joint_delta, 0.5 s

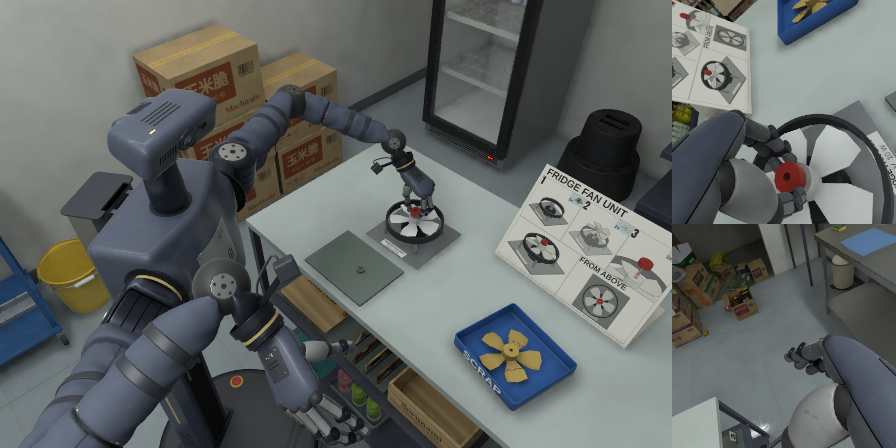R joints 149 68 -106 126 -100 96 -39, 470 -303 1320, 67 35 -66, 33 -93 -16, 96, tips 15 -12 123, 21 106 124, 4 106 125, -13 107 122, -28 104 102. L joints 79 86 -101 85 120 -39 -48, 480 520 903, 0 0 -100, -88 47 0, 22, tips 18 -28 124, 24 -65 126, 6 -65 125, -10 -43 56, -22 -41 51. Torso joints 725. Base. Camera 551 -647 1961, -19 70 -69, 97 23 -4

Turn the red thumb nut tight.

R499502499502499500500500 L514441487384641343194484t494477492i498514495m500509496r500500500l501501501 T501 B500500500
